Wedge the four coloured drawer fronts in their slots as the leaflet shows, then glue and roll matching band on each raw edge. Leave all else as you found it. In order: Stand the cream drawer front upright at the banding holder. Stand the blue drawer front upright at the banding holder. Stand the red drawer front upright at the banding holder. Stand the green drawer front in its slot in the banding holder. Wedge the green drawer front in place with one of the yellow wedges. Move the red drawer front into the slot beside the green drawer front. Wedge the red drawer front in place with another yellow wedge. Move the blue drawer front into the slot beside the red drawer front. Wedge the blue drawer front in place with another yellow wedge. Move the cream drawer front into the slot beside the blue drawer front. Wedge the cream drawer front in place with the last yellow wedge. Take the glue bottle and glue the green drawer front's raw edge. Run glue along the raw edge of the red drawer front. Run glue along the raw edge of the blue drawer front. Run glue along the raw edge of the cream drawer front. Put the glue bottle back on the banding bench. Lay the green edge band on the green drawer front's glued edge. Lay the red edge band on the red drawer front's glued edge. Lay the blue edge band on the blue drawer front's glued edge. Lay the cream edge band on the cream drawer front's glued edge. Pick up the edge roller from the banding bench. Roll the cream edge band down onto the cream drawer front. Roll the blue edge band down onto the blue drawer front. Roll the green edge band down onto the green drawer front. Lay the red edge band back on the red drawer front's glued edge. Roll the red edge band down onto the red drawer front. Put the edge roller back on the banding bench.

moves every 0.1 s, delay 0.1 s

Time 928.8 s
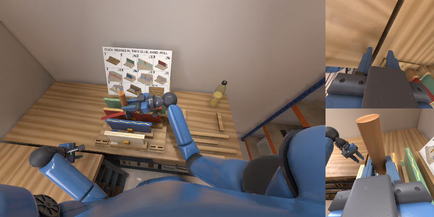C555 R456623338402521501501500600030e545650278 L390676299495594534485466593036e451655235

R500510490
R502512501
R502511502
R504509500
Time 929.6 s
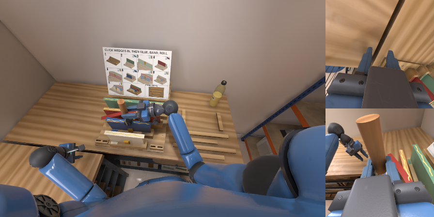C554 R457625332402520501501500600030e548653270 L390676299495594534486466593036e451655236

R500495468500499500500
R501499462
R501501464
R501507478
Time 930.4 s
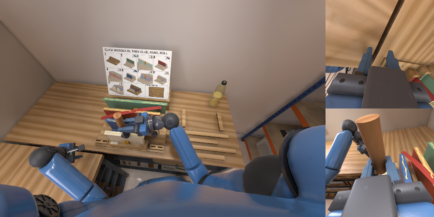C555 R457626314402519500500500600030e554655257 L390676299495594534486466593036e451655236

R505507500
R501497501
R493487502
R475486503
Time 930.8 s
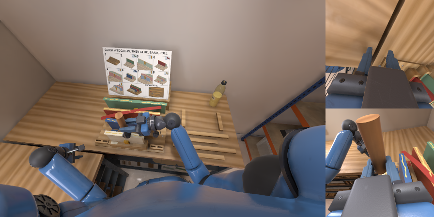C554 R458625315402520500500500600030e554655257 L390676299495594534486466593036e450655236

R459494504
R452499504
R453500505
R462501504
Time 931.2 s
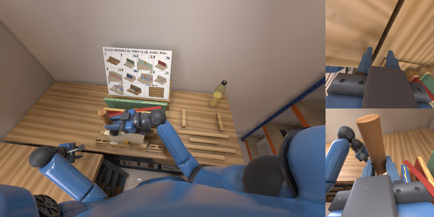C554 R441623316402520500500500600030e546653265 L390676299495594534486466593036e451655236

R474502503
R487506502
R497510501
R502512500
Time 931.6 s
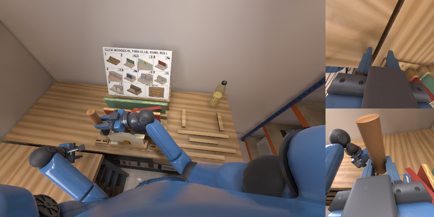C555 R431625317402520500500500600030e539651269 L390676299495594534486466593036e451655236

R503510499
R502509499
hold
hold
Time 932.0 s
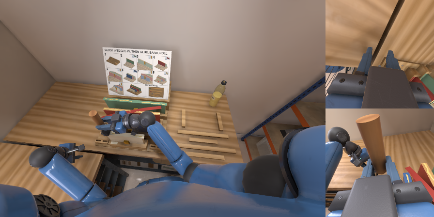C554 R431626318402518501500499600030e540652268 L390676299495594534486466593036e450655236

hold
hold
hold
hold
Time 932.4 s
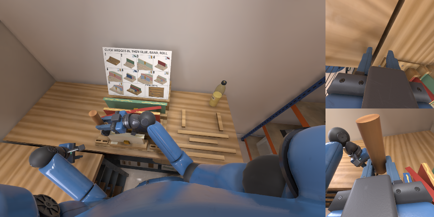C554 R431626318402518501500499600030e540652268 L390676299495594534486466593036e450655236

hold
hold
R506509500
R514509499
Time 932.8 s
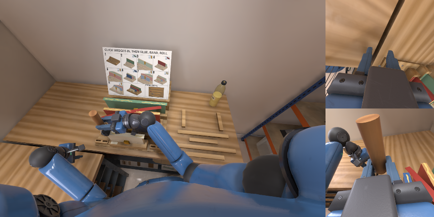C554 R432626318402518500500499600030e540652268 L390676299495594534486466593036e450655236

R520509498
R525509497
R533509496
R540509496
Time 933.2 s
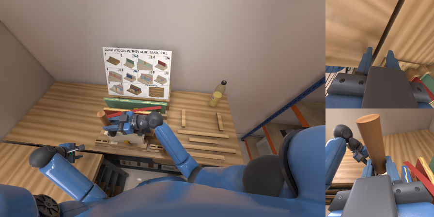C554 R441626317402518501500499600030e545653265 L390676299495594534486466593036e450655236

R542509496
R542509495
R543509495
R541509495
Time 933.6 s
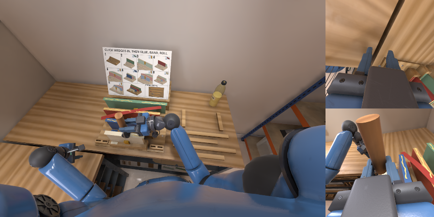C554 R463626314402518501500499600030e556655254 L390676299495594534486466593036e450655236

R533509496
R524509497
R519509498
R515507498
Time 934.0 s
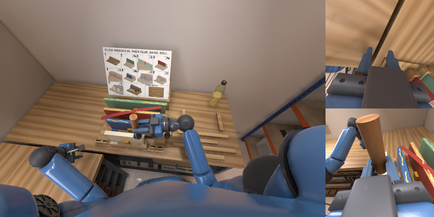C554 R475626313402517501500498600030e559655248 L390676299495594534486466593036e450655236

R505497500
R491486504
R473485512
R459494520
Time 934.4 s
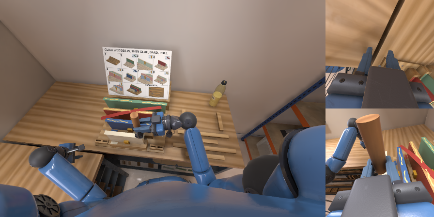C555 R471622315402520500500500600030e556655255 L390676299495594534486466593036e450655236

R452500523
R452501523
R452500524
R452500524
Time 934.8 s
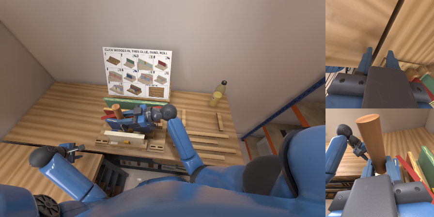C555 R453623324402520500500500600030e549653266 L390676299495594534486466593036e451655236

R452501524
R454501523
R463500518
R474501513
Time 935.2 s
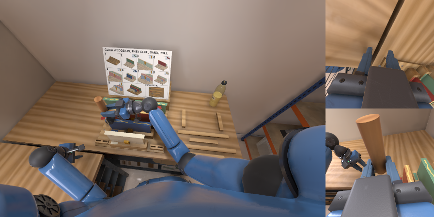C555 R430623335402520500500500600030e534647280 L390676299495594534486466593036e451655236

R488506507
R498511502
R502512500
R503510500
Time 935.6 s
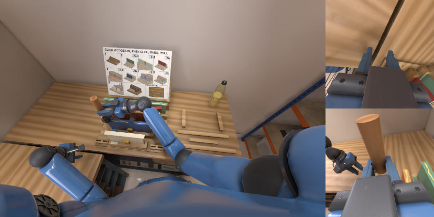C555 R427626337402520500500500600030e532646281 L390676299495594534486466593036e451655236

R502509500
hold
hold
hold
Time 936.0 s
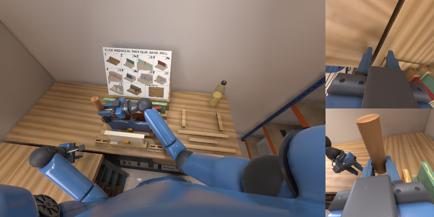C554 R427626337402518500500499600030e532647281 L390676299495594534486466593036e450655236

hold
hold
hold
hold
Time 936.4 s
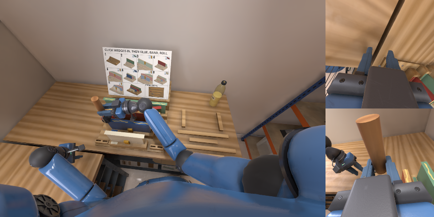C554 R427626337402518500500499600030e532647281 L390676299495594534486466593036e450655236

R507509500
R515509499
R522509498
R527509498
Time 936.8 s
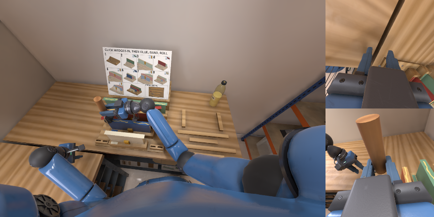C554 R431626336402518500500499600030e534647280 L390676299495594534486466593036e451655236

R535509497
R542509496
R545509496
R546509495
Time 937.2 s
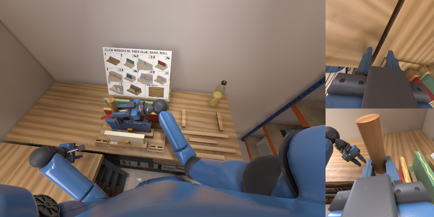C554 R447626335402518501500499600030e542651275 L390676299495594534486466593036e450655236

R546509495
R545509496
R545509496
R544509495
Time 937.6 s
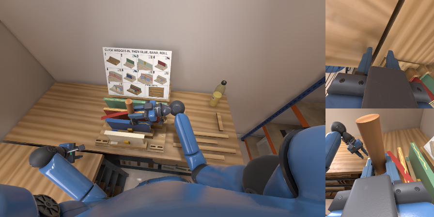C554 R468626333402518501500499600030e551653268 L390676299495594534486466593036e450655236

R536509496
R527509498
R520509498
R515507498
